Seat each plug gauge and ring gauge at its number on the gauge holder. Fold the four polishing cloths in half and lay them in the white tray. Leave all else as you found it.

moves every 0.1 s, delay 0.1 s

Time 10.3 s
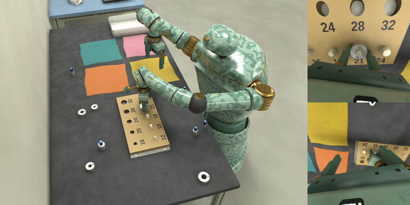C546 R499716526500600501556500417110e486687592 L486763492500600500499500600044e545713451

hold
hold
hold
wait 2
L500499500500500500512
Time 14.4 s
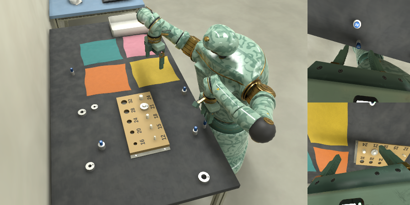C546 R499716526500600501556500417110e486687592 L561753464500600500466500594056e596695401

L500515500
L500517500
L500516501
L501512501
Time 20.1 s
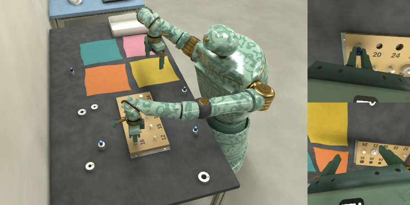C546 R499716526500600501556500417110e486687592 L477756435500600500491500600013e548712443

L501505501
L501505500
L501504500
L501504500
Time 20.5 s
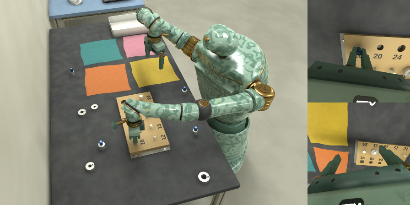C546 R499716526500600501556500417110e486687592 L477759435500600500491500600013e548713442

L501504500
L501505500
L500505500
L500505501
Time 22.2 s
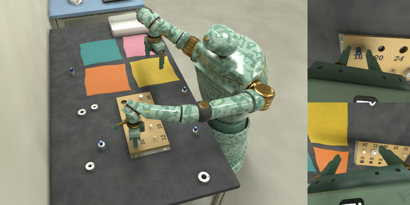C546 R499716526500600501556500417110e486687592 L477761435500600500491500600044e549715441

L503484501
L508475502
L515474504
L524483507500501501500
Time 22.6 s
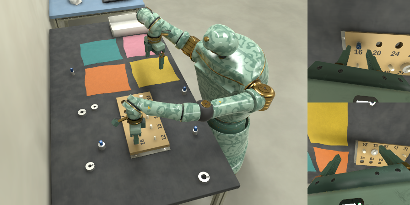C546 R499716526500600501556500417110e486687592 L479753436500600500491500600044e550712439

L530491508501501502500
L537495510501501503500
L542496512501502503500
L545497513500502502500
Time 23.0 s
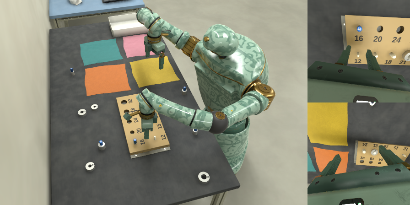C546 R499716526500600501556500417110e486687592 L491749439495600500492500600044e560710422

L546497514500501502500
L546497514501501502500
L546496514501502502500
L546496514501502502500
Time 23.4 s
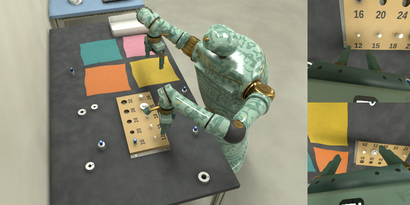C546 R499716526500600501556500417110e486687592 L510748444491600500495500600044e574708409

L546496514501501502500
L545496513501501502500
L545496513500502502500
L545496514500502502500
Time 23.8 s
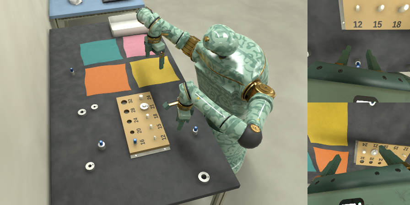C546 R499716526500600501556500417110e486687592 L529747449486599500497500600044e587705401

L546497514500501502500
L539503512501501502500
L529512509
L517516506e506512495
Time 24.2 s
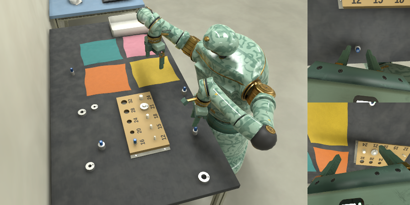C546 R499716526500600501556500417110e486687592 L546747454482598500499500600044e598702397

L508514503
L502508501
hold
hold
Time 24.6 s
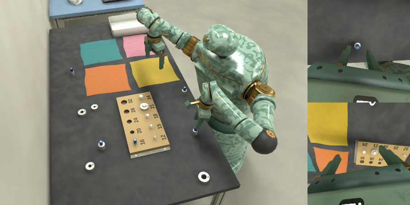C546 R499716526500600501556500417110e486687592 L549752455483599501499499600044e599706396

L500502500
L500504500
L500507500
L500510499
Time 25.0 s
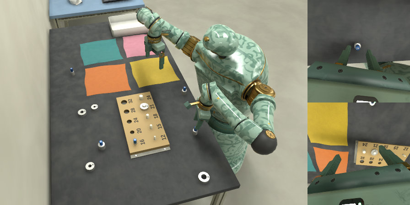C546 R499716526500600501556501417110e486687592 L548753455483599501499499600044e599707396

L500513499
L501514500
L501513500
L501511500
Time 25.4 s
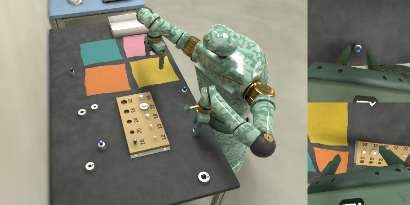C546 R499716526500600501556500417110e486687592 L549759455483599501499499600044e599711395

L500508501
L500505501
hold
L501500500
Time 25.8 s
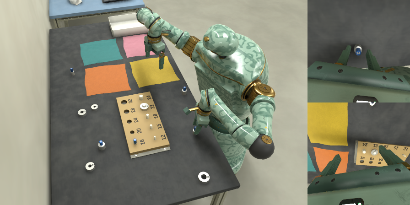C546 R499716526500600501556500417110e486687592 L548762455483599501499499600044e599713395

hold
hold
L500500500500500500460
L500500500500500500460
L501499500500500501473
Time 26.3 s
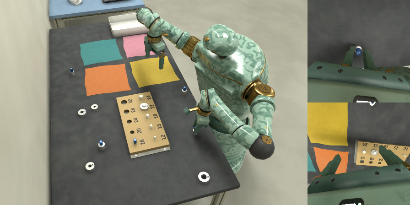C546 R499716526500600501556500417110e486687592 L548762455483599501499499600014e599714395

L501499501
hold
hold
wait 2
L500495500
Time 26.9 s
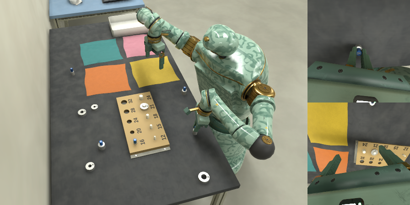C546 R499716526500600501556500417110e486687592 L548762455482598501499499600014e599714395

L500489500
L500478500
L499470500
L493464501
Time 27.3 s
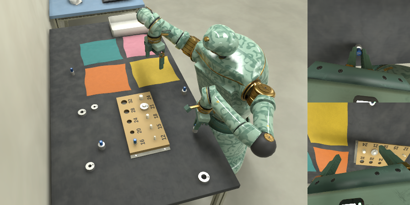C546 R499716526500600501556501417110e486687592 L548756455482598501499499600014e599710395

L484466503
L471478505e475488512
L461490506e466498514
L456498507500500500500
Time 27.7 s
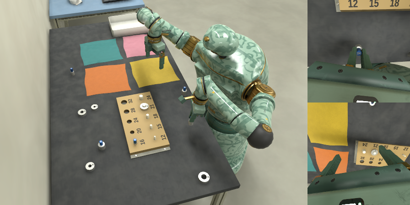C546 R499716526500600501556501417110e486687592 L540745456483599501499499600014e595702399

L456500507
L456501508
L455501507
L455501507
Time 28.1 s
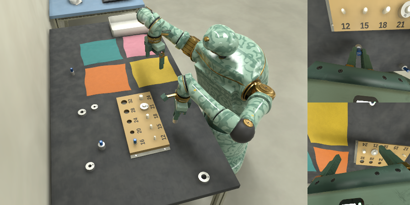C546 R499716526500600501556501417110e486687592 L521745459484599501499499600014e580702406

L456501507
L455501507
L455501507
L455501507e471509529
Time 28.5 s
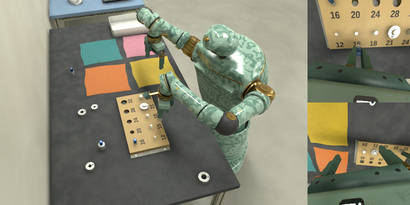C546 R499716526500600501556501417110e486687592 L502745462484599501499499600014e568704415

L455501508e471510532
L455501508
L456501507
L455501507
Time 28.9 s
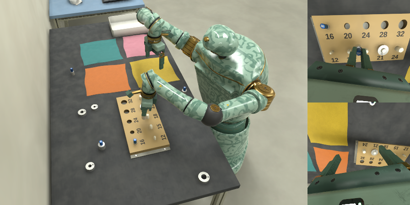C546 R499717526500600501556501417110e486687592 L484745466484599501499499600014e556707429

L457504507
L468514505
L480522503
L491520500
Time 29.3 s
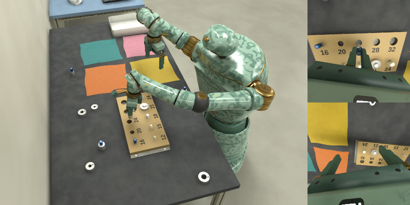C546 R499716526500600501556501417110e486687592 L468749469484599501499499600014e546709449

L497514500499500501500
L500507500
hold
hold
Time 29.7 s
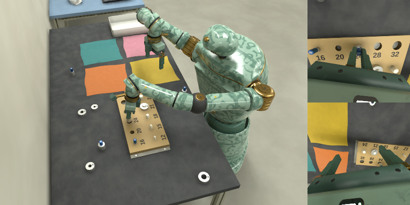C546 R499716526500600501556500417110e486687592 L467755469483599500499499600014e545713451

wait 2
L501500501
L501501501
L501502501
L501503500
L501504500
